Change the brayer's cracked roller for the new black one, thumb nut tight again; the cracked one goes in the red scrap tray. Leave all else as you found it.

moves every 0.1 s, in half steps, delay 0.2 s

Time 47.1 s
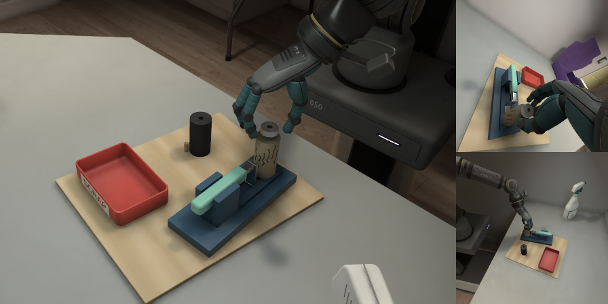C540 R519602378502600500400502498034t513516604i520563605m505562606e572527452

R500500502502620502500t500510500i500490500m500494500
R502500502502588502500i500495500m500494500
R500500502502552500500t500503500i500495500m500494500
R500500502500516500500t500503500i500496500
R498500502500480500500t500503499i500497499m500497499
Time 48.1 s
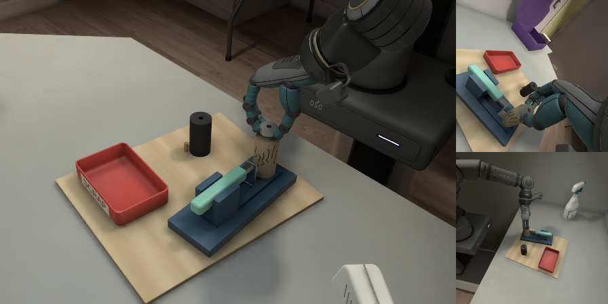C540 R519602378500600499410501544016t514525604i520554605m506555605e567531440

R500498500500354500500t500513497i499493499m499493498
R502500500500360500500t501515495i499492498m499492497
R500500502500376500500t501516495
R498498502498392502500
R496498501498404502500t499516495
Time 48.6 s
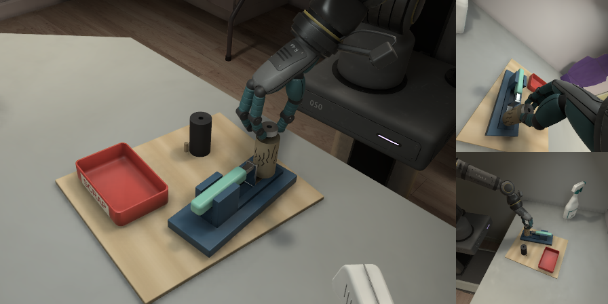C540 R519602378502600501414502449016t514526604i520553605m505554605e575526458

R494498499498410502500
R494498499498410502500
R494498497498408500500
R496498497498396500500
R497498495498378500500
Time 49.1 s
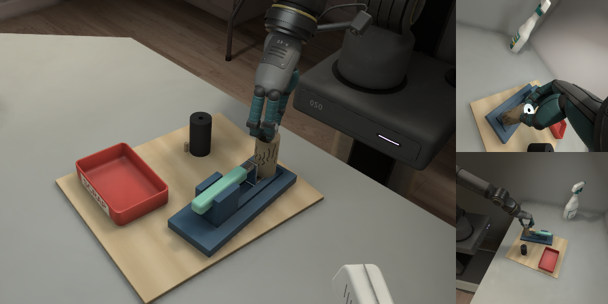C540 R519602379501600501461501408016t514525604i520553605m505554605e573526459

R497498495498362500500
R497498495498354500500
R498498498498350498500
R498498500498348498500
R500500502498362498500
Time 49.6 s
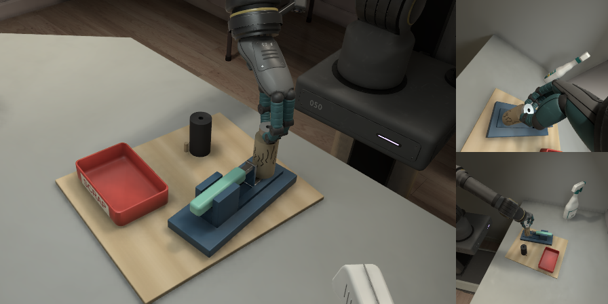C540 R518601378499600501539501408016t514525604i520553605m505554605e564529450

R498500502500386498500
R500498502500422498500
R500494502t498513495i499494498m500494497
R500494502500482500500t498511496i499495498m501495498
hold
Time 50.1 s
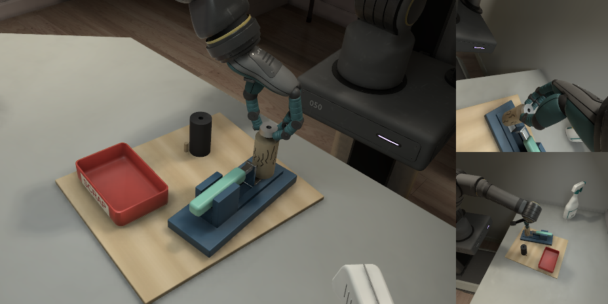C540 R518601378500600500595500467016t513525604i520553605m505554605e549540436

Rt499511497i500495499
hold
hold
hold
hold
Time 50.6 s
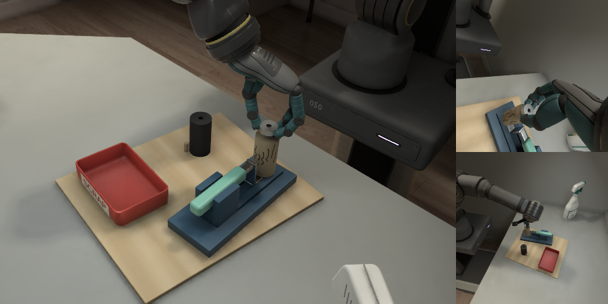C540 R518601378500600500595500470016t512525604i521553605m506555605e549540436

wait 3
Rt500508498i499497499m499496499
R498502502t500502500i500499500m500499500
Rt500499500i500501500m500501500
Rt500499500i500501500
R500500500t500498500i500502500m500502500
Rt500498500i500503500m500503500
Rt500494500i500507500m500506500
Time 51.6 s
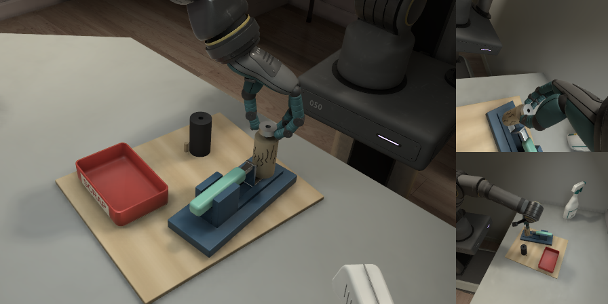C540 R518601378500600500595500470020t512523605i521554605m506556606e549540436

Ri500507500
hold
hold
R500500500500522500500i499501500
R500500500500550500500
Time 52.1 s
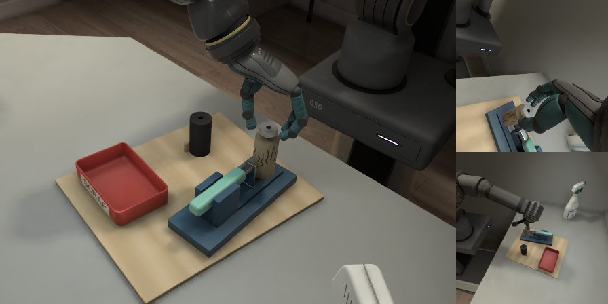C540 R518601378499600500595501470032t512517604i521562605m506562606e549540436

R498500500500588500500
R498498502500618500500
R498498502500636500500
R500498502498646500500
R500500502498648500500
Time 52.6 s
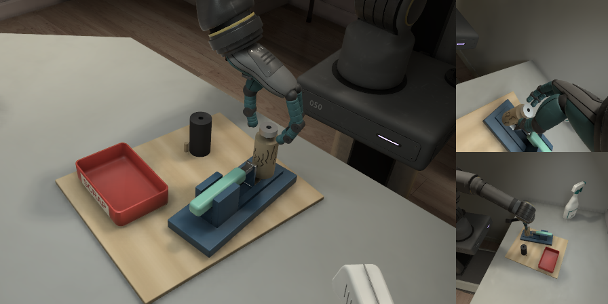C540 R518602378499600501577501436033t512517604i520563605m506562606e554535441

R500500502498646500500
R498500502500630500500
R498498502498612502500
R498498500498600502500
R498496498498594502500
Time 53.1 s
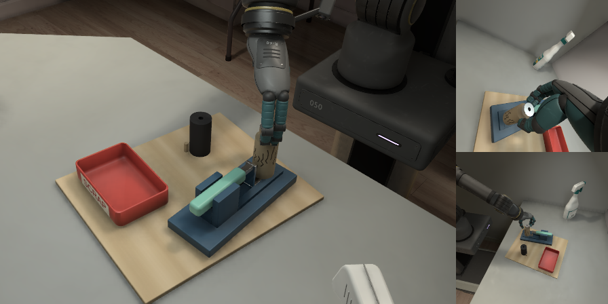C540 R519602378501600502487502401033t512517604i520563605m506562606e570527456

R499496496498590500500
R499496496498590502500
R498498498498598502500
R496498497497614504500
R494498499497630504500
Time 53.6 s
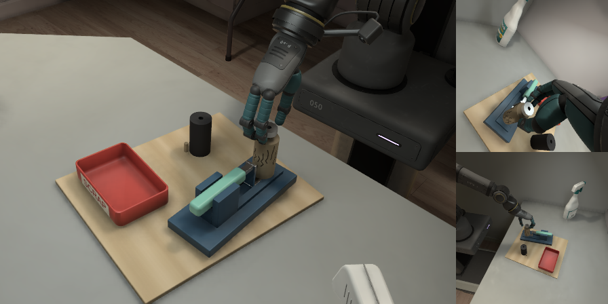C540 R519602378502600501425502434033t512517604i520563605m506562606e575526459

R492496499499642504500
R494496499499648504500
R496498499499650504500
R498500500500642502500t501505500i500495500m499495500
R500500502502620502500i500490500m499494500
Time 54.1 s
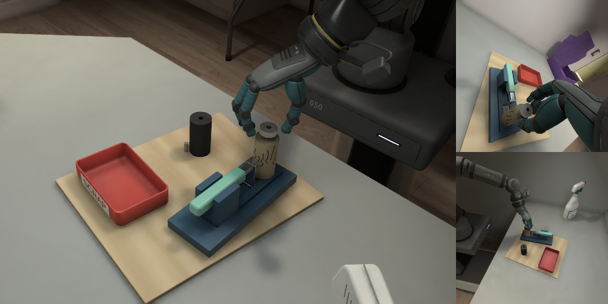C540 R518601378501600500402501519033t512517604i520563605m506562606e569530444

R500500502502590500500t500505500i500495500m500494500
R502500502502554500500t500504500i500494500m500494500
R500500502500516500500t500504500
R500500502500478500500t500502500
R498500502500442500500t501506499i500498499m500498499
